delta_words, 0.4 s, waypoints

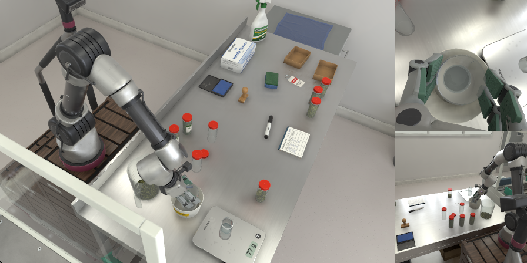R 4 1062 614, 45 88 16, 35 0 -94, 68. Camera 1154, 3 76 65, 100 -3 0

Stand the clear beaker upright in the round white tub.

R down 4 close 6
